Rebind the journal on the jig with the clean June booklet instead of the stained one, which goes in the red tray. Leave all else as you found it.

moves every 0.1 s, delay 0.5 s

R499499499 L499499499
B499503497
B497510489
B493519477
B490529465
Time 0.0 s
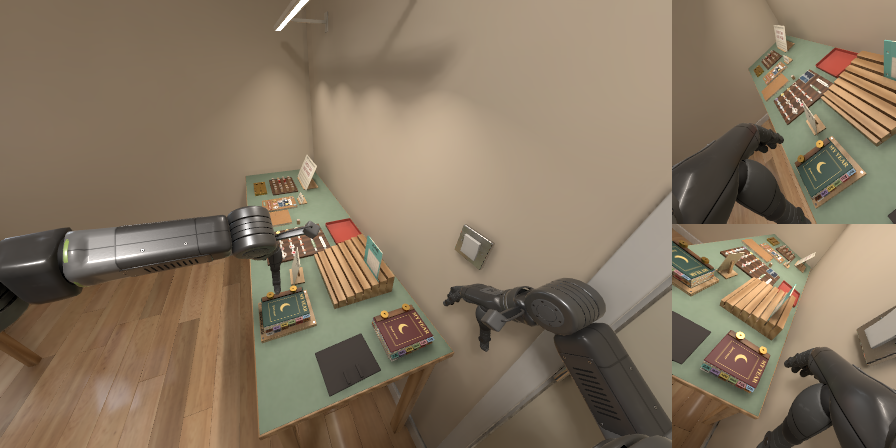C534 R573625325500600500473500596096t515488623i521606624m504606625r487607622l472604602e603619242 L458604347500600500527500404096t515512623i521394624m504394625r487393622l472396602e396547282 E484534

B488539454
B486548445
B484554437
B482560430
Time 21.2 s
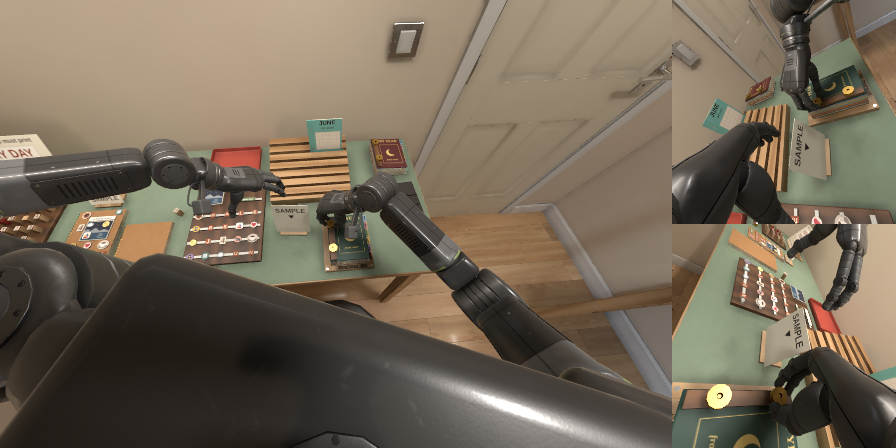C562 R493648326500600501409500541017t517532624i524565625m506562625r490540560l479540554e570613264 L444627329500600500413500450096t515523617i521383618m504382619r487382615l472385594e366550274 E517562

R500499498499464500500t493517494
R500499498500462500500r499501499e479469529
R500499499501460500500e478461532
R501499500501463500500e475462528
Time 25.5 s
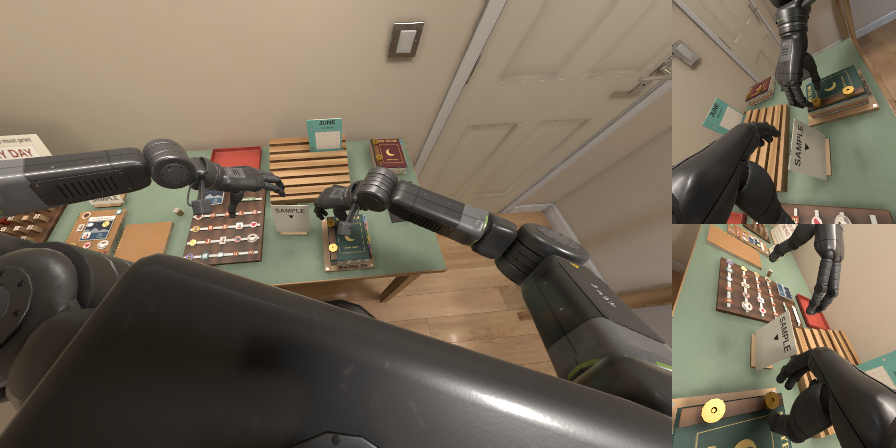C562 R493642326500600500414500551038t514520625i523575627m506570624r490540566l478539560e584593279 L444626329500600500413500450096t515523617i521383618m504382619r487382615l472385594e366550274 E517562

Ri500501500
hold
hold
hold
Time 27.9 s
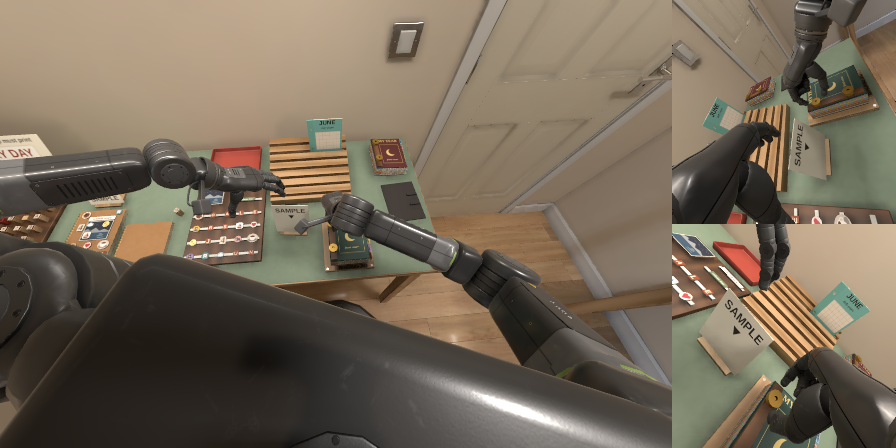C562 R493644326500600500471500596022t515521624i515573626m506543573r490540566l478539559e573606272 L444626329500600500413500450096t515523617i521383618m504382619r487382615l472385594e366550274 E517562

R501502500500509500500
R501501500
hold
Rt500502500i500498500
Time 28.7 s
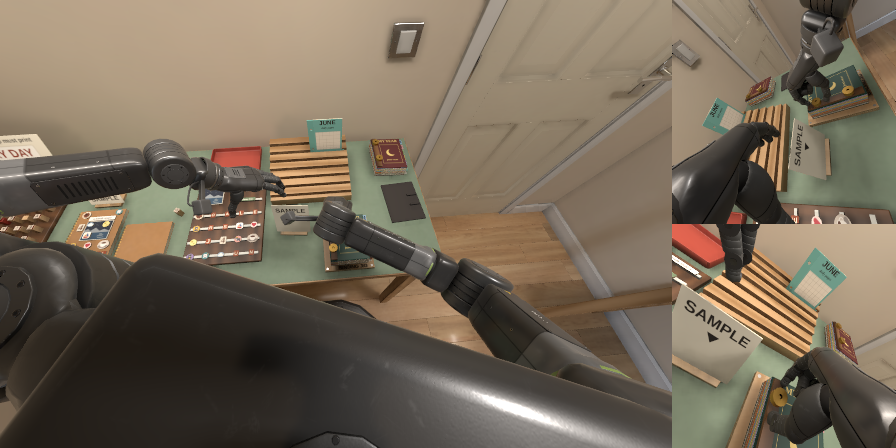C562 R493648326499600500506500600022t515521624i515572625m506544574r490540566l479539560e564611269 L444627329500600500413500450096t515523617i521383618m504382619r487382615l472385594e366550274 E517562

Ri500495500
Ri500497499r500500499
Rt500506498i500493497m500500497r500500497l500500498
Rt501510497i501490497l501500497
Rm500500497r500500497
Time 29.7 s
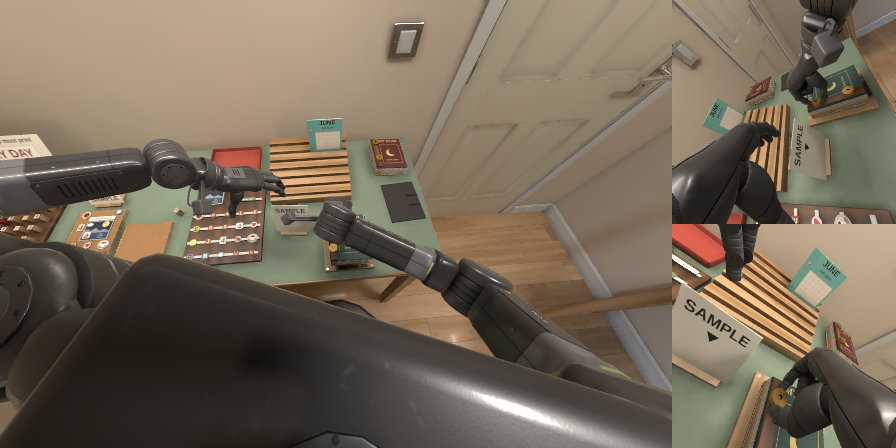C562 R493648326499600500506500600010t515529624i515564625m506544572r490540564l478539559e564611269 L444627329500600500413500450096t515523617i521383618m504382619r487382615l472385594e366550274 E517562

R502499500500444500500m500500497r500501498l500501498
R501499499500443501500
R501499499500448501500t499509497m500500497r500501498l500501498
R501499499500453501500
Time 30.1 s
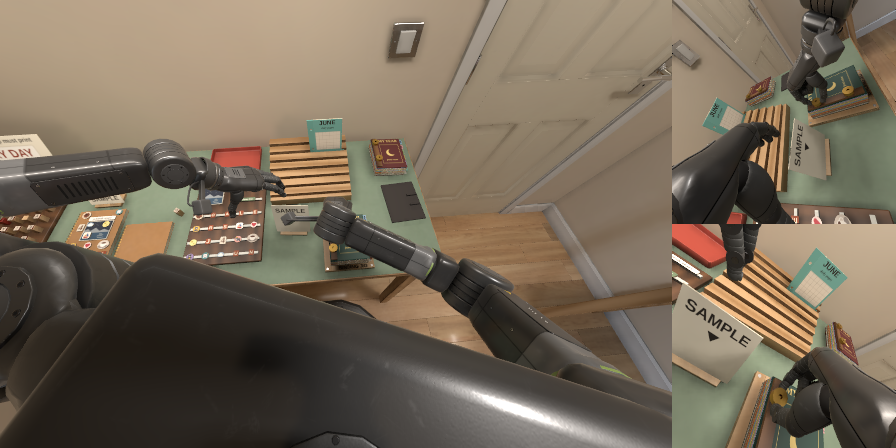C562 R493648326500600500504500600009t515531624i515565625m506544568r490540561l479540555e564611269 L444627329500600500413500450096t515523617i521383618m504382619r487382615l472385594e366550274 E517562

R501499499500456501500
R501499500499458501500i502490497m500501499r499502499l500501499
R501499500499458500500
R501499499500456501500
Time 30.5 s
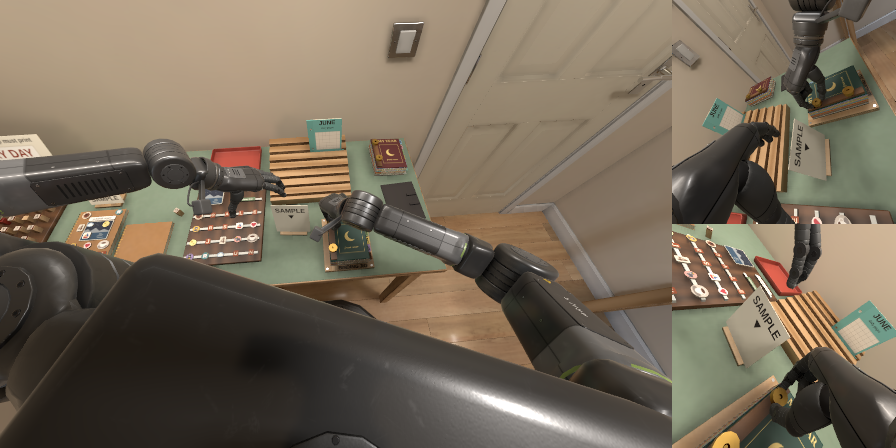C562 R492648326501600500446501584009t516531624i515564625m506544565r490540558l479540553e579601274 L444626329500600500413500450096t515523617i521383618m504382619r487382615l472385594e365550274 E517562

R500499499500453501500
R500499499500449501500
R500499499500445500500
R500498498500450501500t499505499i501493499
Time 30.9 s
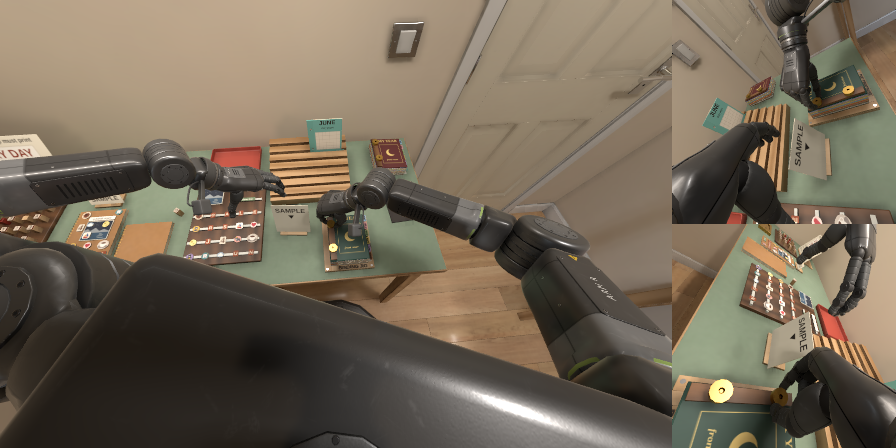C562 R493648326501600500403501525009t516531624i515564625m506544563r490541556l478541551e582589282 L444627329500600500413500450096t515523617i521383618m504382619r487382615l472385594e366550274 E517562

R501498498500468501500t500501500i500499500
R502498499500495500500t500499500i500501500
R502499499501526499500i500502500e528504495
R502499499501547499500t500499500i500502500
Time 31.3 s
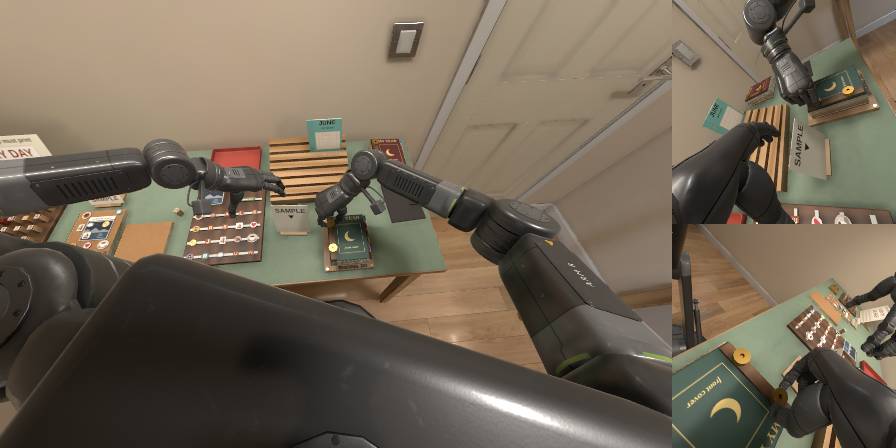C562 R492648326500600500408500460009t516531624i515565625m506545562r490543556l478542551e569586288 L444626329500600500413500450096t515523617i521383618m504382619r487382615l472385594e365550274 E517562

R503499498500555500500t500498500i500503500
R501499499500554501500t500494500i500505500m500499503r500499502l500499501e546506484
R500499499500550501500i500506500m500499507r501497503l501497503
R499498499500544500500i500503500m500498507r500498506l500499504e524506487
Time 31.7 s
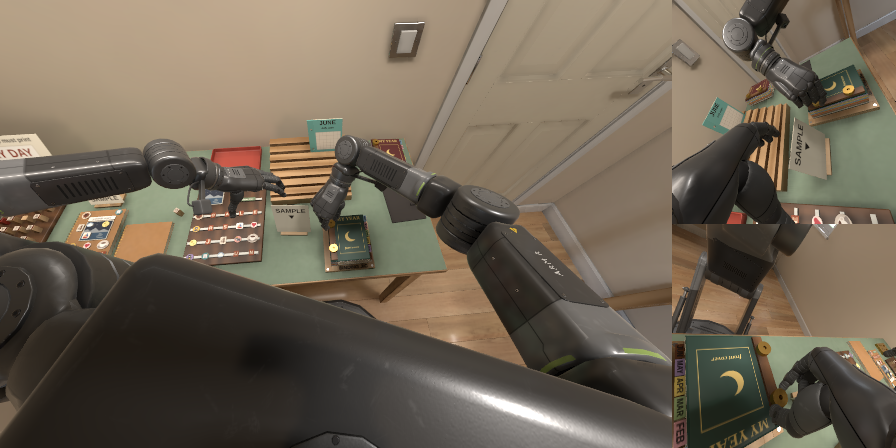C562 R493648326499600499435499424011t515529624i515565625m506545562r490543556l478542551e556583292 L445627329500600500413500450096t515523617i521383618m504382619r487382615l472385594e366550274 E517562

R499498499500542500500m500499507r500499504l500499503
R500499499500542501500t500499500m500500505r500500503l501499506
R501499499501542501500m500501504r500500502
R501499499500545500500r500500502
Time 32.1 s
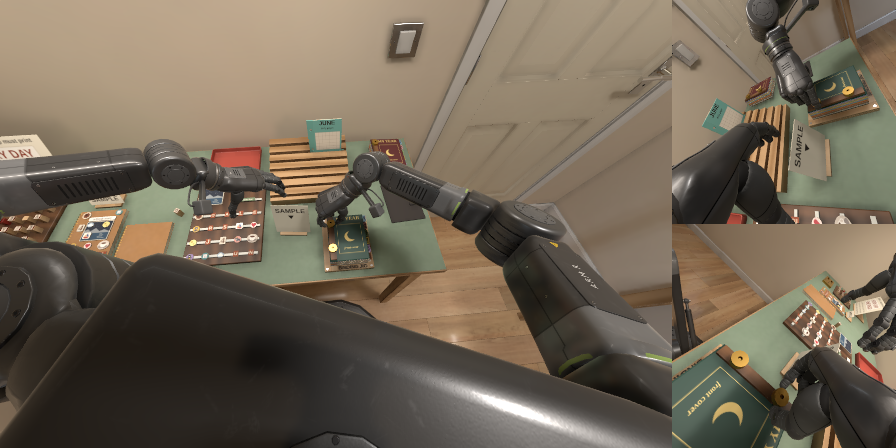C562 R493648326501600500401501485016t515526624i515569625m506544563r490542556l478542551e575587286 L444627329500600500413500450096t515523617i521383618m504382619r487382615l472385594e365550274 E517562

R500499500500552500500r500500502
R500499500500556500500r500500502
R501500500501559499500r500500502
R501500500501549499500t500504500i500496500
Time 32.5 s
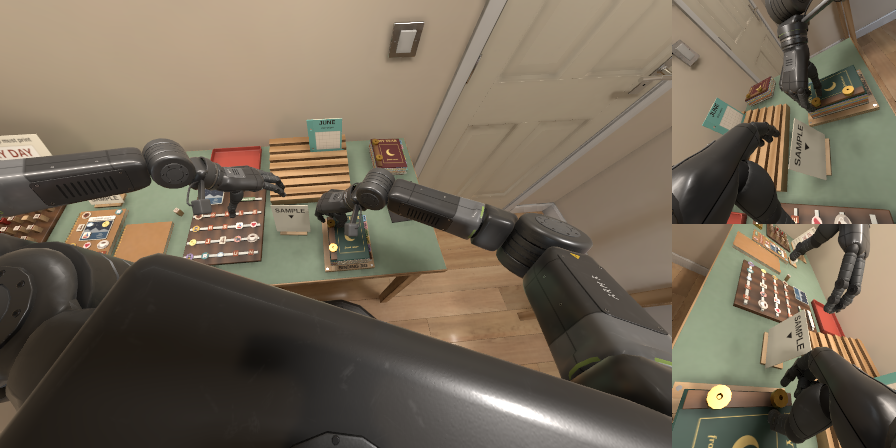C562 R492647326500600499411501545020t515522624i515572625m506543572r490540562l478540556e583590281 L444626329500600500413500450096t515523617i521383618m504382619r487382615l472385594e366550274 E517562

R501500500500527499500i500490500
R502501500i500496500
Rt500503500i500495500
Ri499500500
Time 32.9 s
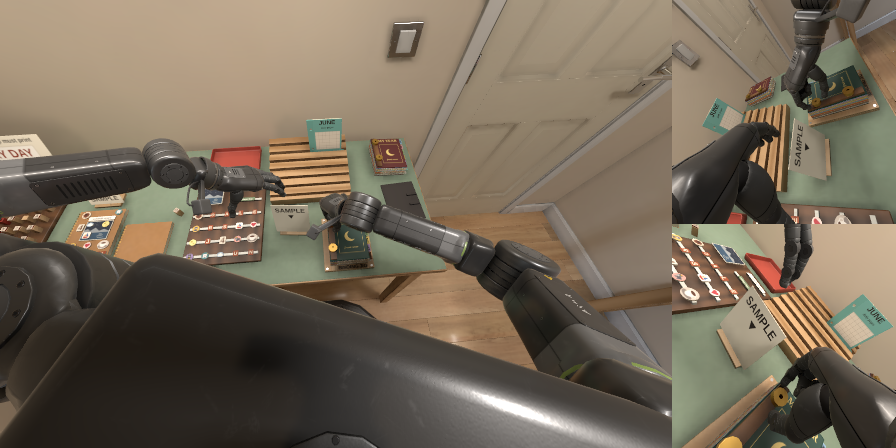C562 R492647326499600499461501592021t515522624i515572625m506544574r490540564l479539559e576603274 L444626329500600500413500450096t515523617i521383618m504382619r487382615l472385594e365550274 E517562

Rt500503500
Rt500503501
R500499499t500499500i500498499
Rt500504499i501492498m500500499r500500499l500500499
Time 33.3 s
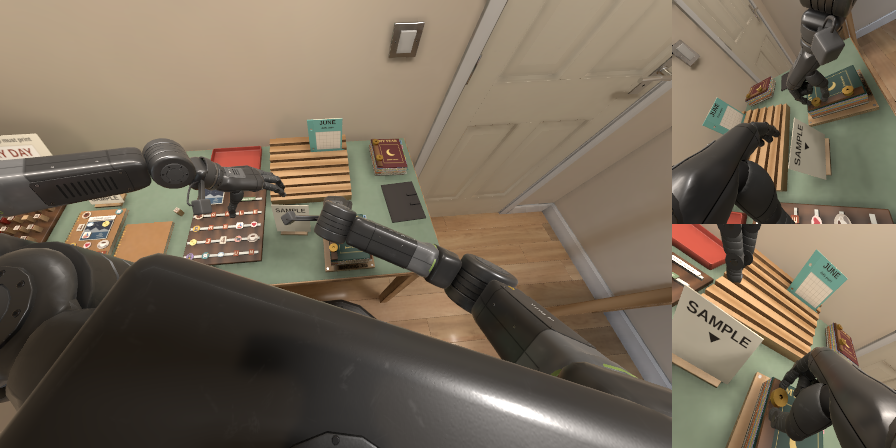C562 R493647326499600500505500600014t515526624i515566625m506544574r490540566l479539559e566609271 L445626329500600500413500450096t515523617i521383618m504382619r487382615l472385594e366550274 E517562

R501499500500489500500t501508497i502488497m500500497r500500497l500500498
R501499500501467500500t501510497i502487497l501500497e529485507
R501499499501450500500i502489497m500500497r500500497
R501499498500443500500t500509498m500500497r500500497l501501497
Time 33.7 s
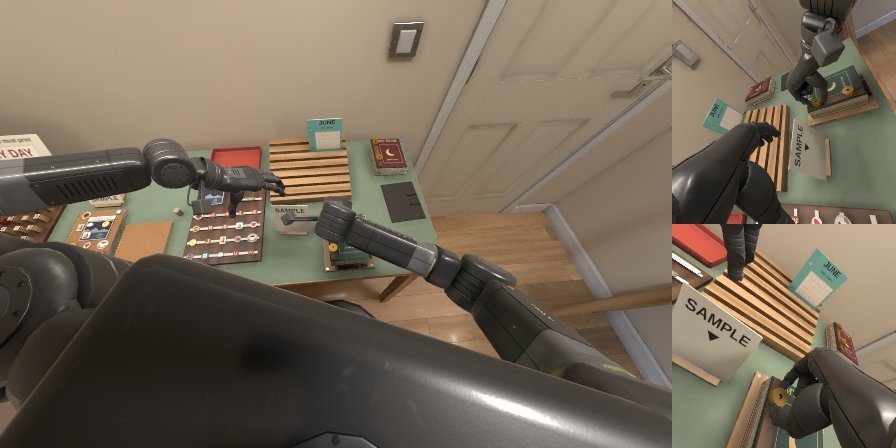C562 R493648326500600499505501600012t515528624i515566626m506544574r490540566l479539559e565609271 L444626329500600500413500450096t515523617i521383618m504382619r487382615l472385594e366550274 E517562

R501499499499444500500m500500497
R501499499499450501500m500500497r500500497l500500498e518462521
R501499499500455501500m500500497r500501497l500500498
R501499500500458501500
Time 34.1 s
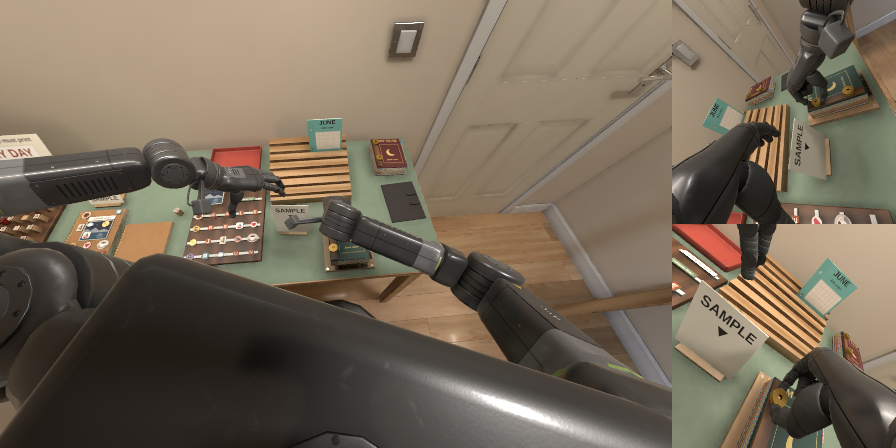C562 R493648326500600499493501600009t516530624i515563625m506544572r490540564l479539558e570607272 L444626329500600500413500450096t515523617i521383618m504382619r487382615l472385594e366550274 E517562

R501499500499458500500m500500497r500501498l500501498
R502499500499458500500
R501499499500455501500
R501499499500451501500t499509498m500501498r499501499l500501499
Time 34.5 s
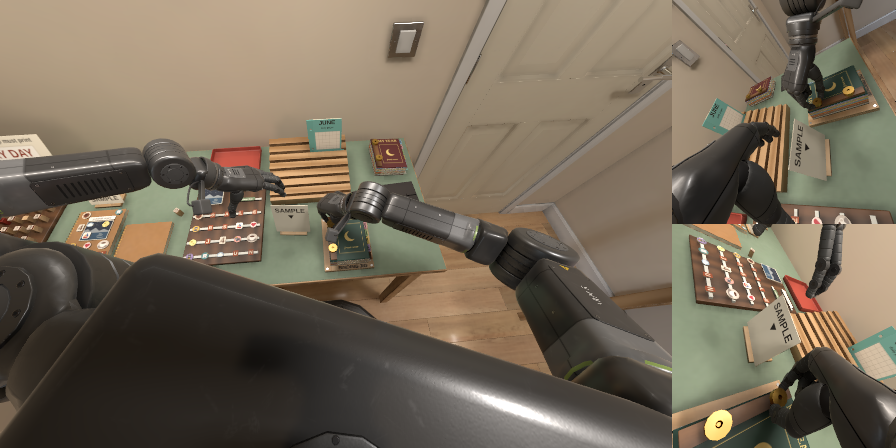C562 R492648326501600500420501560009t516530624i516563625m506544568r490540560l479540555e582593279 L444626329500600500413500450096t515523617i521383618m504382619r487382615l472385594e365550274 E517562

R501499498500447500500
R501499499500445500500t499508498
R500499499500456500500t500504499i501495499
R500498499500478500500t501500500i500501500m500499501r501499500l500499500
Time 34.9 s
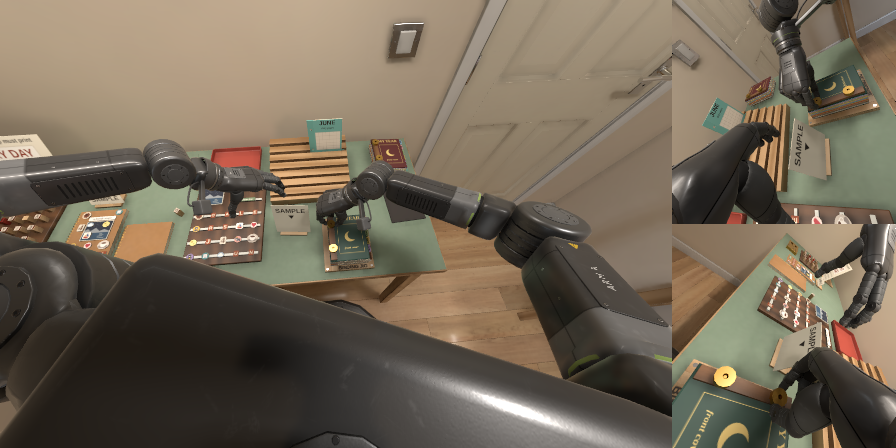C562 R493648326501600500400501504009t516530624i516563625m507544565r491541557l479540552e580585286 L444627329500600500413500450096t515523617i521383618m504382619r487382615l472385594e366550274 E517562

R502498499500508500500t501499500
R503498499500536500500t500499500i500502500e540506492
R503499499500551500500t500498500i500502500
R502498498500552500500t500497500i500503500
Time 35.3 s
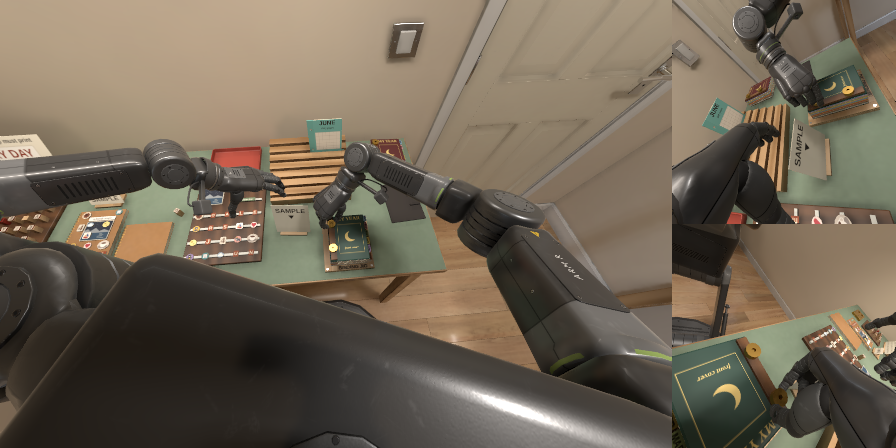C562 R493648326500600500423500436009t515530624i516563625m507545563r490542556l478541551e562583291 L444627329500600500413500450096t515523617i521383618m504382619r487382615l472385594e366550274 E517562

R500499499501549500500t500495500i500506500m500500504r500499502l500500503
R499499499501546501500t500495500i500506500m500500506r499500505l501499503
R499499498500543501500i500503500m500500506r499500505l501499506e521513484
R500499498500542501500t499498500m500500506r500500503e513521481
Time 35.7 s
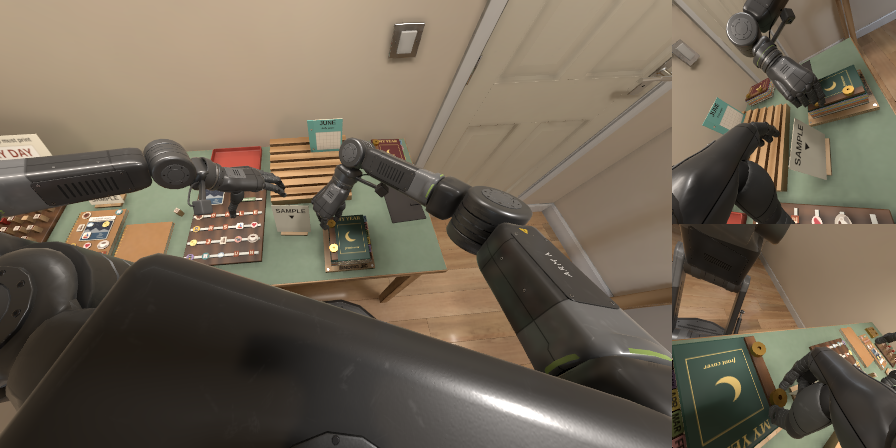C562 R493648326500600500421500439012t516528624i515565625m507544564r491541557l478540551e563583291 L445627329500600500413500450096t515523617i521383618m504382619r487382615l472385594e366550274 E517562

R501499499500543501500m500500505r500501504l500500504
R501498500500543501500
R501500500500548500500r500500502
R500500501501554500500r500500502
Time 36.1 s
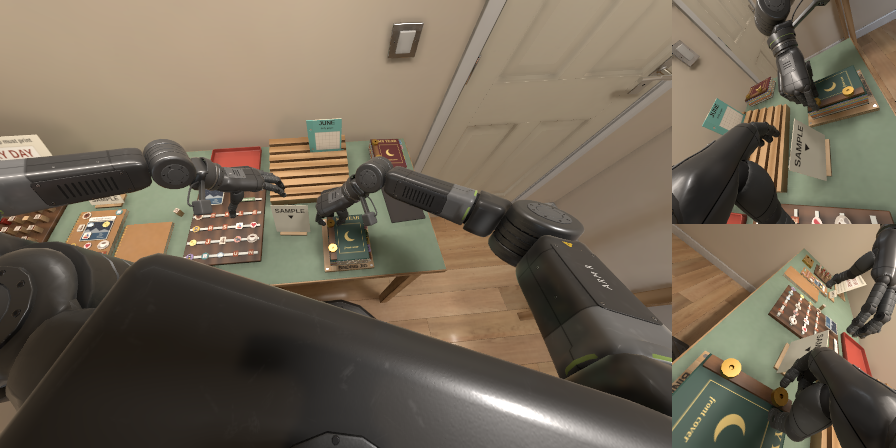C562 R493648326501600501400501497018t516524624i515570625m507544566r491540558l478540553e579585285 L444627329500600500413500450096t515523617i521383618m504382619r487382615l472385594e365550274 E517562

R500499500501558500500
R500499500500559499500t500501500r500500501
R501500500500543499500t500505500i499495500e460518495
R501501500500520499500
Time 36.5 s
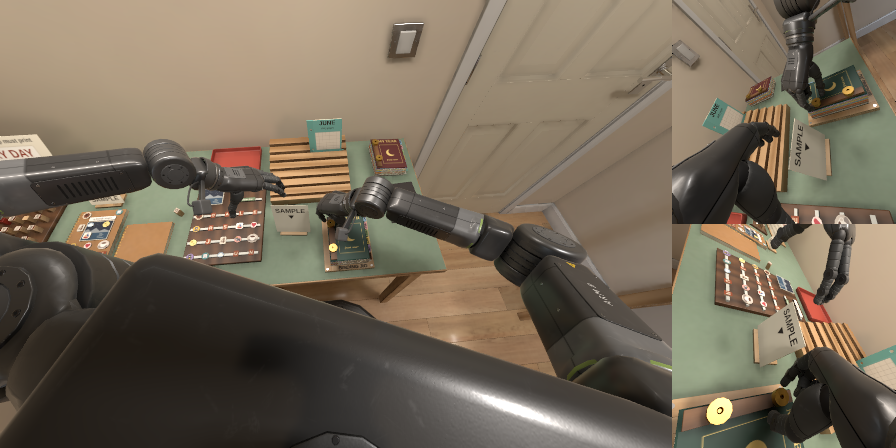C562 R492648326500600500420500561021t515522624i515572625m507543574r490541564l478539559e583594278 L444627329500600500413500450096t515523617i521383618m504382619r487382615l472385594e365550274 E517562

Rt500504500i500495500
Rt500504500i500495500
Ri500495500
Rt500504500i500496500
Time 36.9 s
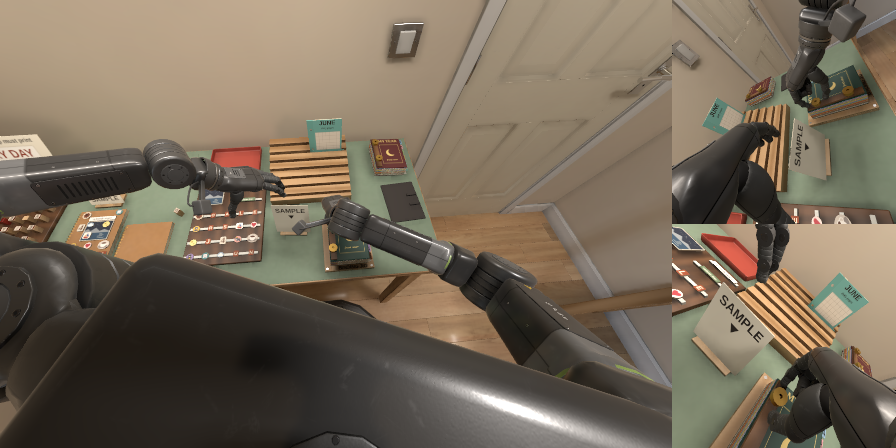C562 R492648326499600500477500597021t515522624i515572625m507544574r490541566l478539559e569608271 L444627329500600500413500450096t515523617i521383618m504382619r487382615l472385594e366550274 E517562

Rt500502499i501497499
Rt500506498i501493497m500500498r500500498l501500498
Rt501509497i502489496m500500497r500500497
Rm500500497l501500497
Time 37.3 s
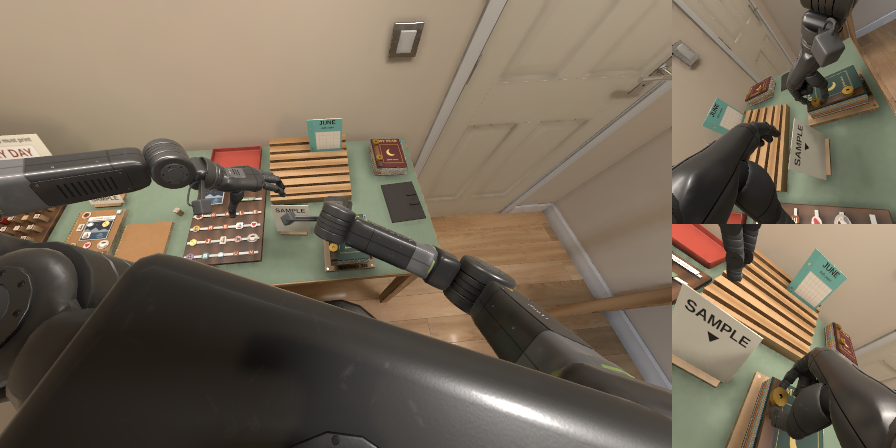C562 R493648326500600500505500600013t515527624i515567625m507544574r490541566l478539559e565610270 L444626329500600500413500450096t515523617i521383618m504382619r487382615l472385594e366550274 E517562

Rt501509498m500500497r500500497
Ri501490498m500500497r500500497l500500498
Rm500500497l500500498
R501499499500499500500m500500497r500500497l500500498
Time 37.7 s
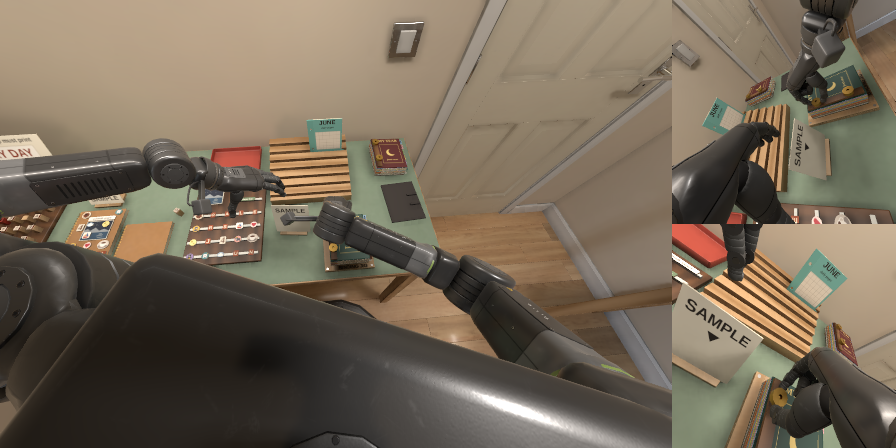C562 R493648326500600500505500600010t515529624i515565625m507544574r490541566l478539559e565610270 L444626329500600500413500450096t515523617i521383618m504382619r487382615l472385594e366550274 E517562

R501499499500483500500
R501499499500461500500m500500497r500501497l500501498
R501499499500447500500e543472512
R501500499500443500500m500500497l500501498
R501500499500446501500m500501498r499501499
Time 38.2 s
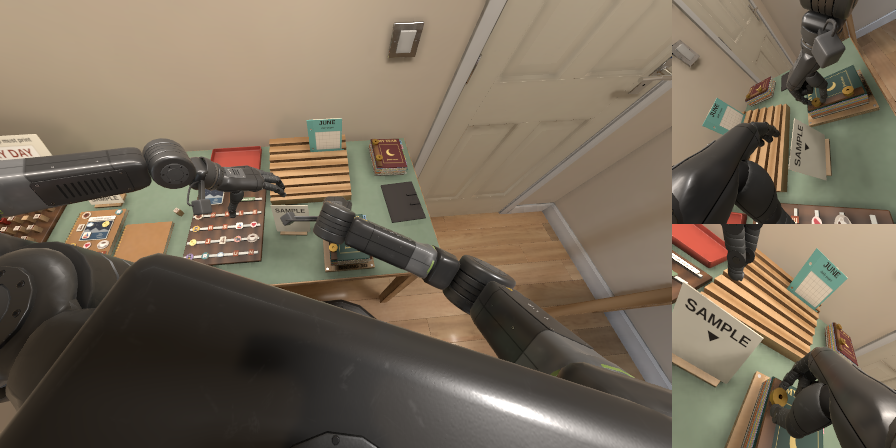C562 R493648326500600500505500600009t515530624i515564625m507544569r490540561l479539555e564610270 L444626329500600500413500450096t515523617i521383618m504382619r487382615l472385594e366550274 E517562

R501499499499452501500
R501499500499455500500
R501499500499457500500m500500499r500501499l500501499
R501499500500458501500
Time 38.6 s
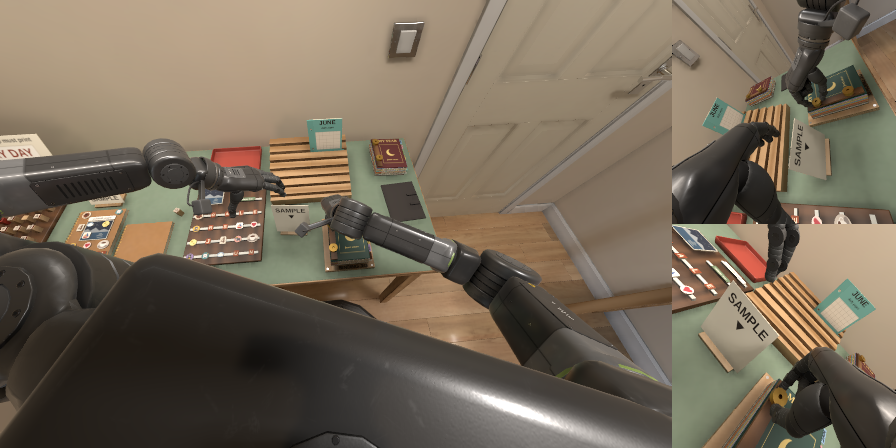C562 R493648326501600500470500595009t516530624i515564625m507544566r491541558l479540553e576604273 L444626329500600500413500450096t515523617i521383618m504382619r487382615l472385594e366550274 E517562

R502500499500457501500
R501499499500454500500
R501499498500450500500
R501499499500446500500
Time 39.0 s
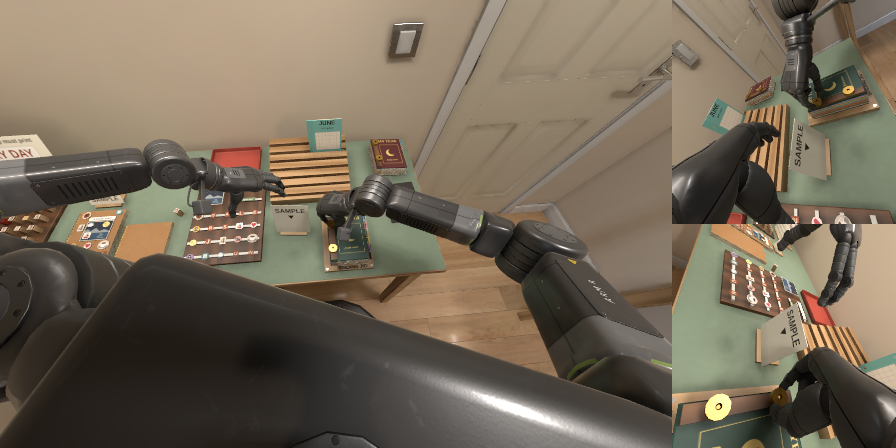C562 R492648326501600500410501543009t516530624i515564625m507545563r490542557l478541551e583590281 L444627329500600500413500450096t515523617i521383618m504382619r487382615l472385594e365550274 E517562

R500499499500446500500t500506498i501492497
R500499499500463500500t500502499i501497499
R501498498500486500500t500499500i500501500
R503498499500517500500i500502500
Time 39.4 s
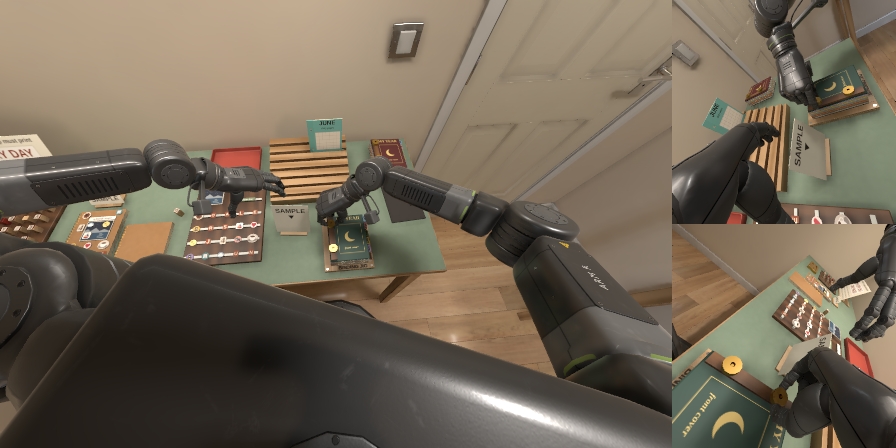C562 R493648326501600501401501483009t516530624i515564625m507545562r490543556l478542551e576586287 L444627329500600500413500450096t515523617i521383618m504382619r487382615l472385594e366550274 E517562

R503498499500542500500t500499500i500502500e545508490
R503499499500553500500t500498500i500503500
R501499499500553500500t500495500i500506500m500500501r500500501l500500501
R500499499500551501500t500495500i500506500m500499506r500500503l500499504
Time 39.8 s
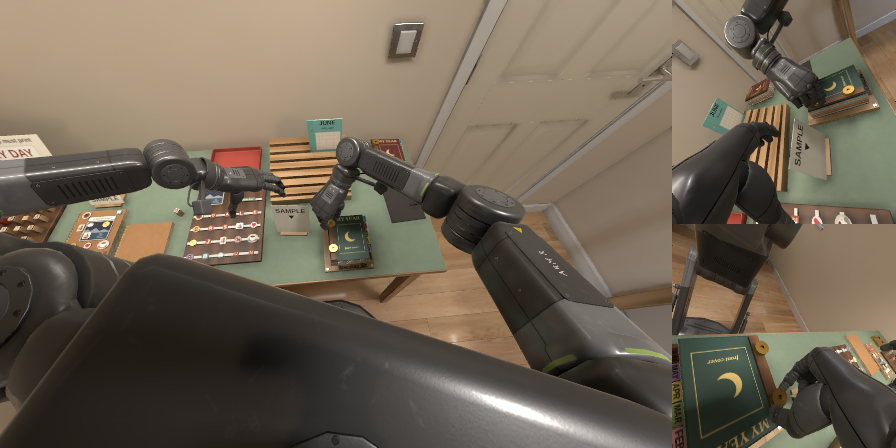C562 R492648326500600501432500427010t516530624i515563625m507545562r490543556l478542551e556583292 L444627329500600500413500450096t515523617i521383618m504382619r487382615l472385594e366550274 E517562

R499499498500546501500t500496500m499500507r500499503l501497504e527508485
R499499498500544501500i500501500m499500506r500498507l500499504e517518481
R499498499500543501500t500498500m500500506l500500502
R501498499501544500500m500499505r500500504l500500502
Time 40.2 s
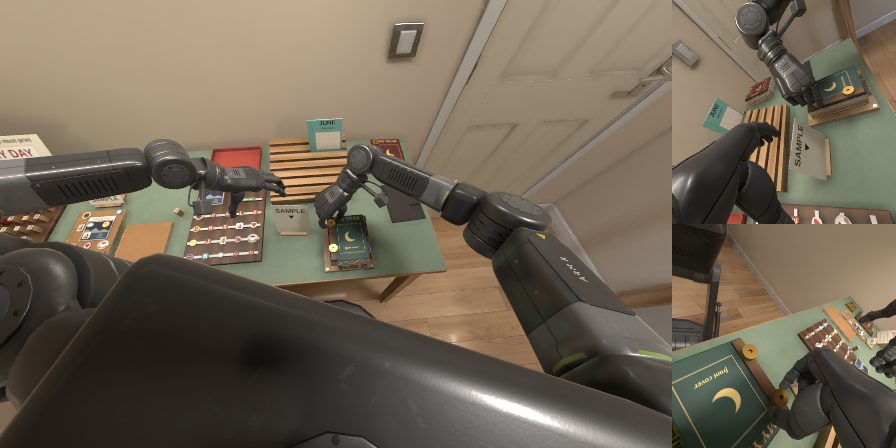C562 R493648326501600500408501460013t516528624i515567625m507545562r490543556l478542551e570585289 L445627329500600500413500450096t515523617i521383618m504382619r487382615l472385594e366550274 E517562

R501499500501546500500r500500502
R500500500501551500500r500500502l500500502
R500500500500556500500
R501500500500559500500l501500502
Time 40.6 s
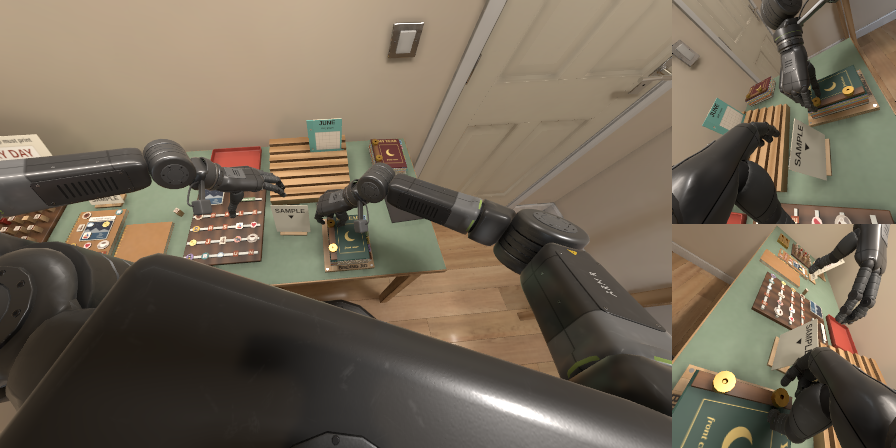C562 R492648326501600500402501519021t515523624i515573625m506544568r490542559l478540554e582589282 L444627329500600500413500450096t515523617i521383618m504382619r487382615l472385594e365550274 E517562

R501500500501552500500t500503500i500497500l501499502
R501500500501531499500t500508500i500491500
Rt500502500i500498500
R503501500t500498501i500499500
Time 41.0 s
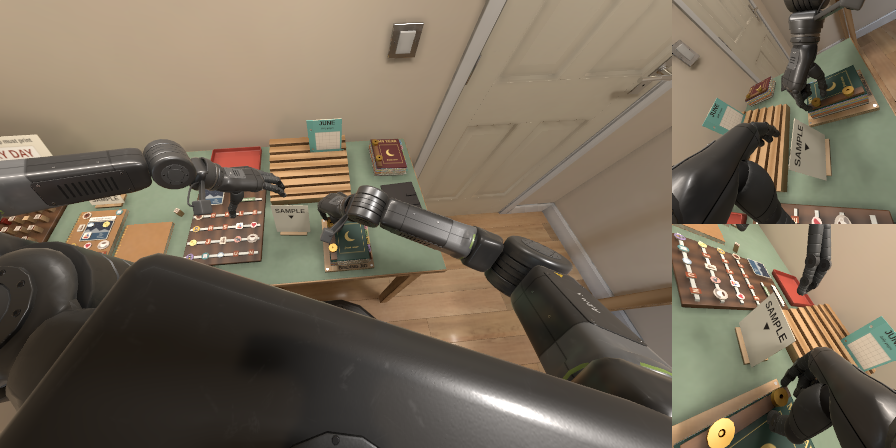C562 R492648326500600500440500580021t515522624i515573625m506543574r490540565l478540557e579600274 L444627329500600500413500450096t515523617i521383618m504382619r487382615l472385594e365550274 E517562

Rt500502501i500496500
Ri500495500
Rt500506500i500495500
Rt500503499i500497499
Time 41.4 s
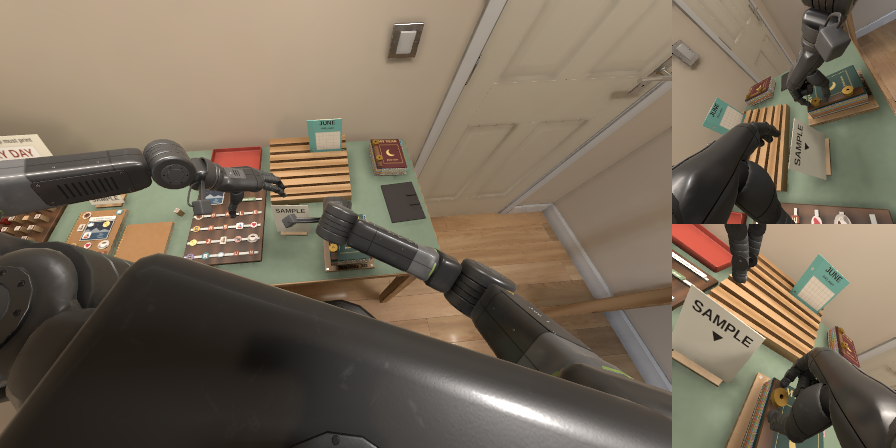C562 R492648326499600501501499600019t515523624i515571625m506543574r490540566l479539559e565611269 L444627329500600500413500450096t515523617i521383618m504382619r487382615l472385594e366550275 E517562

Rt500506498i501494498m500500498r500500498l500500499
R500499500499484500500t500509497i501490497m500500497r500500497l501500497
R500499500499461500500t500509497i501490497m500500497e534483510
R502499499499446501500t500509498i501489497m500500497r500500497l501501497
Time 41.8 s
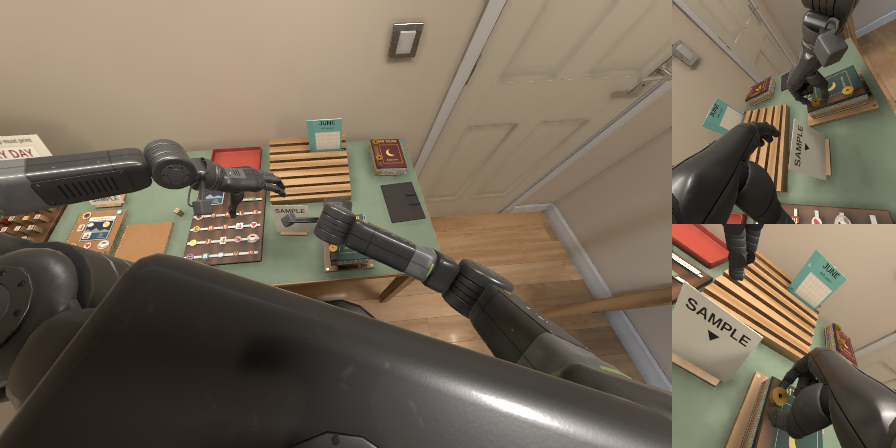C562 R493648326500600501504499600013t516527625i515566626m506543574r490540566l479539559e564611269 L444627329500600500413500450096t515523617i521383618m504382619r487382615l472385594e366550275 E517562

R502499498499442501500i502489497m500500497r500500497l501500497
R501499499499446501500m500500497
R501499500500450501500m500500497r500500497l500500498
R501499500500454501500
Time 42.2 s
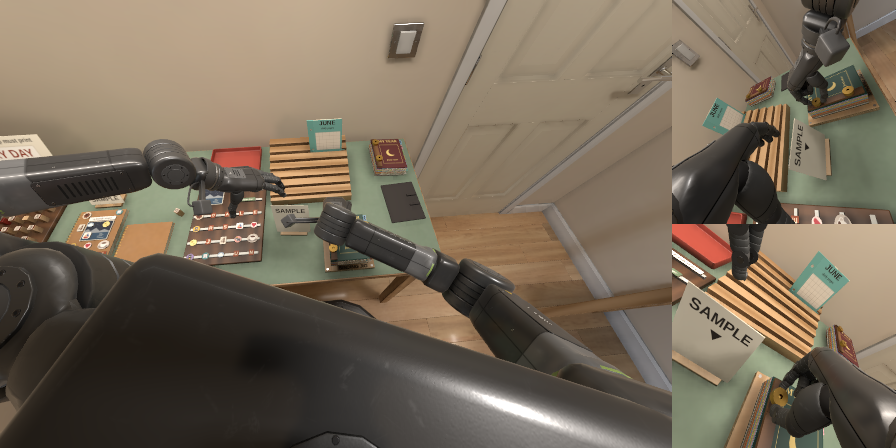C562 R492648326501600500497500600009t516530624i515564625m506543572r490540564l479539558e566610269 L444627329500600500413500450096t515523617i521383618m504382619r487382615l472385594e366550274 E517562

R501499500500457501500m500500497r500501497l500501498
R501499499499457501500
R501499499499456501500m500500497l500501498
R501499499500451501500m500501498r499501499
